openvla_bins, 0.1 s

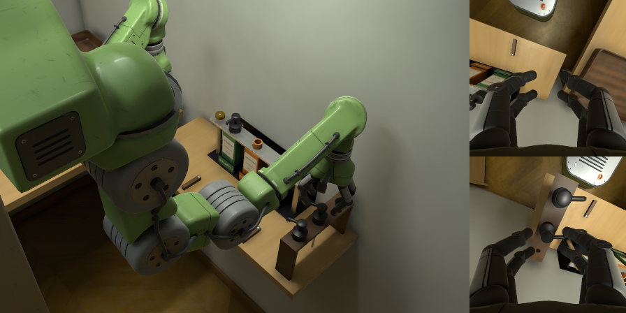R 204 102 1176, -5 71 71, -91 -32 26, 46, tips 18 -31 146, 18 31 147, -18 31 146, -18 -31 147. L -211 -157 1362, -4 70 71, -88 -37 31, 36, tips 19 26 146, 18 -25 147, -18 -25 147, -18 25 146. Base. Camera 1089, 5 -71 -71

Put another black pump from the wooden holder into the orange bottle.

128 134 134 128 131 130 85 128 131 128 128 123 128 128 124 128 128 132 127 128 128 128 128 128 128 72 128 128 128 128 128 128 128 128 128 128 128 128 128 128 128
